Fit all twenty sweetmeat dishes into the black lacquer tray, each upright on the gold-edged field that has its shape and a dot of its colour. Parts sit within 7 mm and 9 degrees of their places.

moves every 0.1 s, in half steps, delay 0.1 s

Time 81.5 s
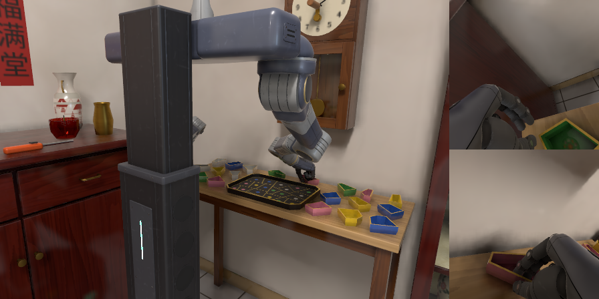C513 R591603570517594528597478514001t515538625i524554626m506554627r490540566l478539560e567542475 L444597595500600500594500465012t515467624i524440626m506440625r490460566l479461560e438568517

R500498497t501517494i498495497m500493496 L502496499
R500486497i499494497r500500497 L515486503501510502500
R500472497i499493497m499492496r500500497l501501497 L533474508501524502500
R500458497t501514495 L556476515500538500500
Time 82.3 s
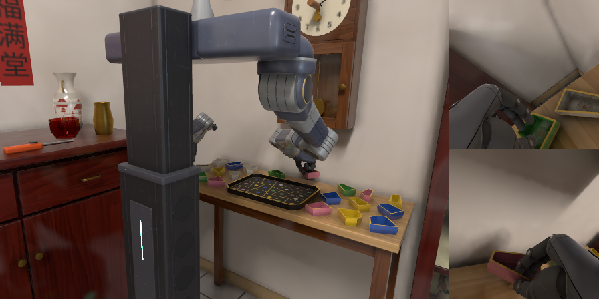C513 R590593569516595529596478518000t515540624i524555625m507554626r490540560l479540554e573540473 L461592601500600500574500433012t515467624i524440626m506440625r490460566l479461560e439566521

R453484477500448500500 L607498532502560499500e511482538
R442490473502440499500 L596500528502556499500
R433496471502436499500r500501499l500501499 L580506526502552499500
R430498471500436500500e532506443 L557516520502540499500
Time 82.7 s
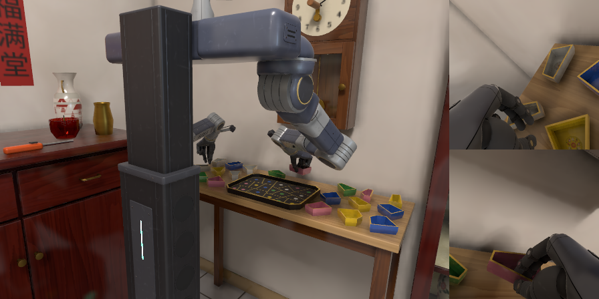C513 R580589565505594532582478552000t515540624i524555625m507554625r490540557l479540552e582545459 L484592609499600500538500407012t515467624i524440626m506440625r490460566l479461560e441562528

R431498472500436500500e535492451 L535524510502526499500
R431498472501436502500r499501499l500501499e535482461 L517516504502514499500
R431498472501436502500e539466474
R431498472500436500500e540448492
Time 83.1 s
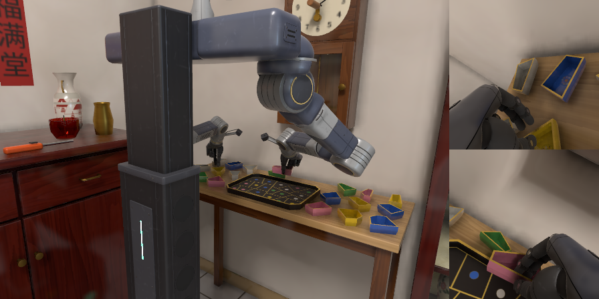C513 R564589559489594531548477585000t515540624i524555625m507554625r490541557l478541551e589544448 L493596612500600500516500401012t515467624i524440626m506440625r490460566l479461560e442561530

R431500472500438500500r500502500e542428511
R437500476501442502500
R442498479500446503500
R450498482498454501500e512364575
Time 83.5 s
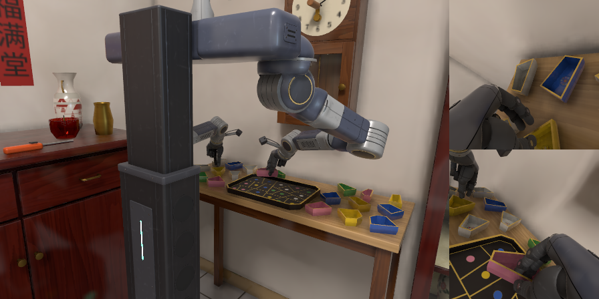C513 R548589553476594523504477597000t515540624i524555625m507554625r490543556l478542551e597531449 L493596612500600500516500401012t515467624i524440626m506440625r490460566l479461560e442561530

R465498488500468500500e488354587
R474498491500478500500e453344604 Le500500500
R481496493502480499500e431362597
R478492493503480500500e433410572
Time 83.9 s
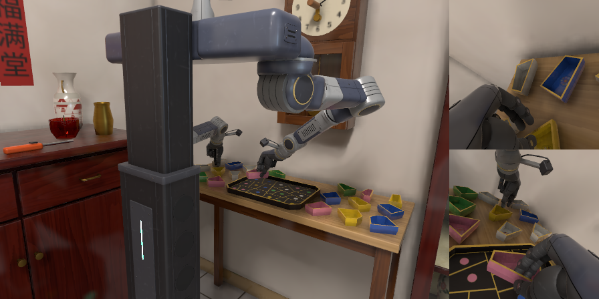C513 R539590550471594516477477595000t515540624i524555625m507554625r490543556l478542551e595501466 L493596612500600500516501401012t515467624i524440626m506440625r490460566l479461560e442561530

R474494488500478503500e450454546
R466498485498466501500e462480533 L500498497
R456502483500454500500e468504530
R459510483500456500500e477516522
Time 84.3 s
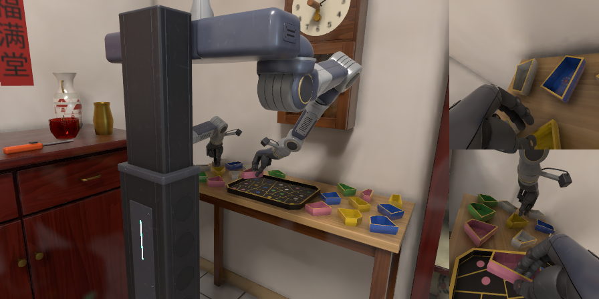C513 R533589548468594510459476588000t515540624i524555625m507554625r490543556l478542551e584488478 L493596612500600500516500401012t515467624i524440626m506440625r490460566l479461560e442561530

R473516487500468500500e485522516
R486510491500482500500e491518511
R496502495
hold
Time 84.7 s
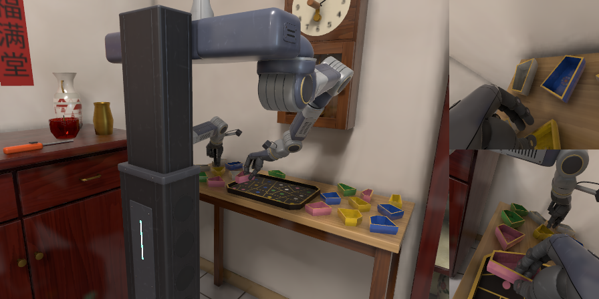C513 R527591546466594502438477575000t515540624i524555625m507554625r490543556l478542551e581491481 L493597612500600500516500401012t515467624i524440626m506440625r490460566l479461560e442561530

hold
R499504498502494499500 L499502498
R498512501500490497500e492520509 L500508500499500498500
R498518501499492498500e498528504 L500514500
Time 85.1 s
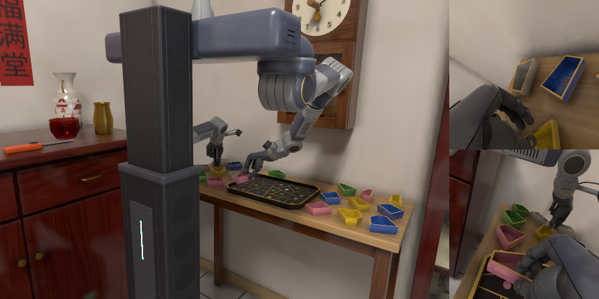C513 R527592546467594501437477574000t515540624i524555625m507554625r490543556l478542551e580492482 L493597612500600500516500401012t515467624i524440626m506440625r490460566l479461560e442561530

R500520497500498500500 L500514497
R502522496e506530498 L500516494
R500526497e509536495 L500516497e502500499
R499526496e506536495 L500512497
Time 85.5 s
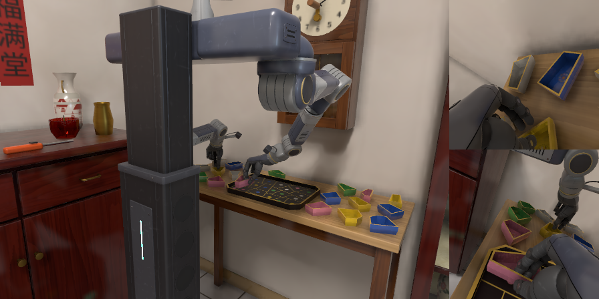C513 R526597546467595500434477572000t515540624i524555625m507554625r490543556l478542551e580498482 L493600612500600500516500401012t515467624i524440626m506440625r490460566l479461560e442562529

R499522496t502511496i499495498m499494497e502530499 L500508497t500495500i500506500m500504500
R500512497t500504499i500498499m500498499e500520500 Lm500505500
Rt500499500i500501500m500501500 Lt500495500i500507499m500505500
Rt500498500i500502500m500502500 L500498497t500495500i500506499m500505500
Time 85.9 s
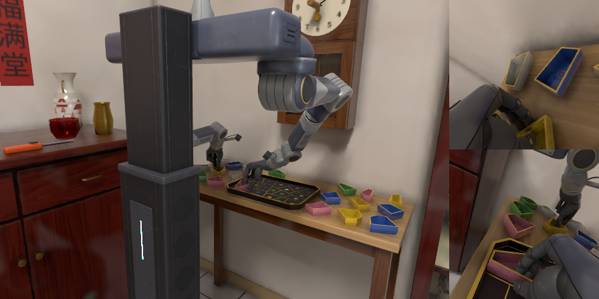C513 R526602546467594500434477572000t516540624i524555625m506554626r490543556l478542551e582503481 L493603612500600500516500401006t515464625i524444626m506442625r490460566l479461560e442562529

Rt500497500i500503500m500503500 Lt500495500i500503500m500505500
Rt500496500i500504500m500504500 Lt500498499i499502499m500501499
Rt500495500i500504500m500505500r500498503l500498504 Lt501492497i498504498m500502498r500500499l500500498
Ri500502500m500503500r500499503l500499503 Lt501487495i498506497m500504497r500500497
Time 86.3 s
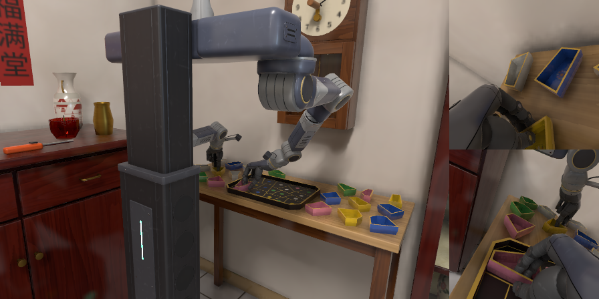C513 R526602546467594500434477572006t516537625i524558625m507558626r490543556l478542551e582504481 L493603612500600500516500401001t515462625i524446626m506446626r490460566l479461560e442562529

Rr500498506l501498506 Lt501485494i498507497m500506497l501500497
Rr500499503l501500503 Li499508497r500500497l501499497
R500496497l500500503 L500496497r500500497
R500488497r500500502l500500502 L500484497r500500497l501500498
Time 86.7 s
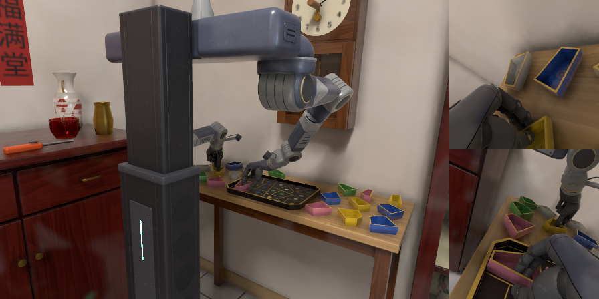C513 R526602546467594500434477572012t516533624i524560625m507561626r490541562l479540556e582504481 L493603612500600500516500401000t515460624i523447625m507446625r490460563l479461557e442562528

R500478497 L499470498m499507497r500500497l500500498
R500468497r500500502e510486494 L499458498
R502464496500502500500r500500502l501500501e518488487 L500452494t502486495i498506498r500499497l500500498
R517470496498512501500r500500502e527490476 L510454484498504501500
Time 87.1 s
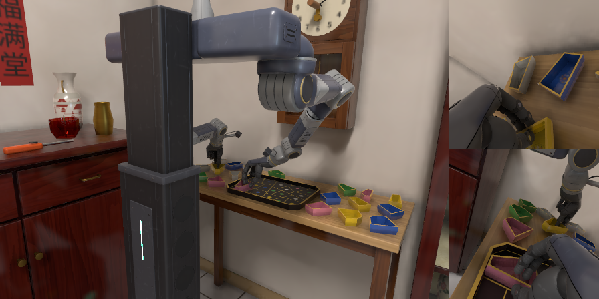C513 R526598546467595500434477572012t516533624i524560625m507561626r490541563l478540558e583501480 L493598612501600500516500401000t515461624i524448625m506446625r490460560l479460554e442562530

R534478497500522503500 L523462469498512501500m499506497r500499498l500499498
R560486496500536506500r500499501l500499501 L541474446498518501500
R581490496498548507500r500499501 L552482429497522500500i498507497r499499498
R601496494498554507500 L563490414497526500500e506514482
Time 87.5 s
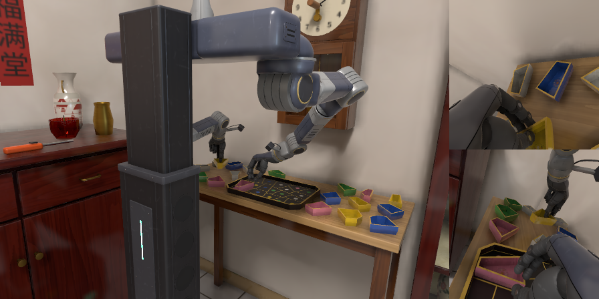C513 R534593546466594505448477582012t516533624i524560625m507561626r490541565l479539559e591499472 L497590606500600499508499400000t515461624i524447625m506446625r490459557l479460552e442561529

R611498494498558507500 L571496402497528500500r499499499l500499499e507514481
R614500494499558508500 L572498400497528500500e516514481
R615500495501558507500 L572498400497528500500e519510486
R615500495502558506500 L574500399496528501500e522506492
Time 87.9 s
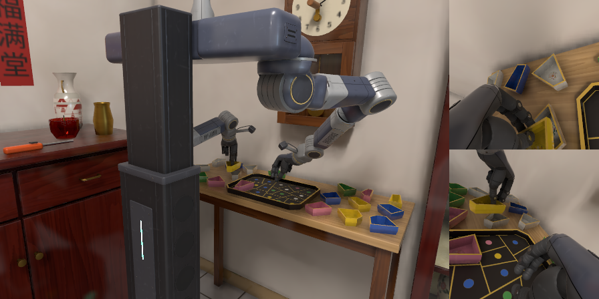C513 R558592546465592519489476596012t516533624i524560625m507561626r490540566l479539560e602504455 L512588585500600497487497401000t515461624i524448625m506446625r490458556l478459551e444565524

R614500497502558506500 L574498399496528501500e524502497
R614500497502558506500 L572498400497528500500e528500502
R614500497502558506500 L572498400497528500500e533498508
R611500497504558505500 L572500400496528501500e540494513
